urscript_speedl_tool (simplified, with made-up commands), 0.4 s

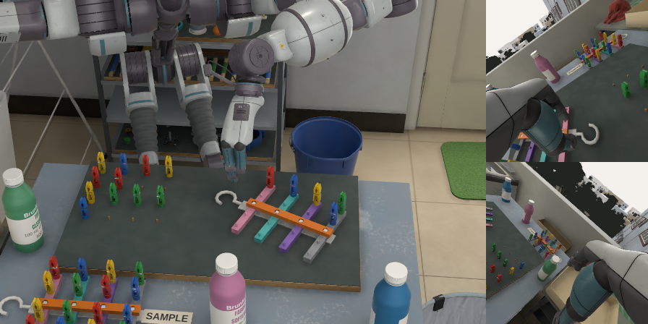R -567 877 1442, 0 100 0, 25 0 -97, 119, tips 21 -14 152, 30 130 154, 6 130 155. L -28 1128 1383, -1 100 -3, 12 3 99, 18, tips 21 -31 153, 23 -85 155, 9 -55 92. Camera 1240, -1 63 78, 100 1 0

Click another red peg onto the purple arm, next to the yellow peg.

right: speedl(in_tool([0.000, 0.000, 0.000, 0.00, 0.00, 0.00]), a=5)
right: rq_move(0)
right: set_thumb([0.000, 0.000, 0.000])
right: set_index([0.000, 0.000, 0.000])
right: set_middle([0.000, 0.000, 0.000])
left: speedl(in_tool([0.251, 0.079, 0.004, -0.02, -0.02, -0.22]), a=5)
left: rq_move(216)
left: set_thumb([0.000, 0.000, 0.000])
left: set_index([0.000, 0.000, 0.000])
left: set_middle([0.000, 0.000, 0.000])
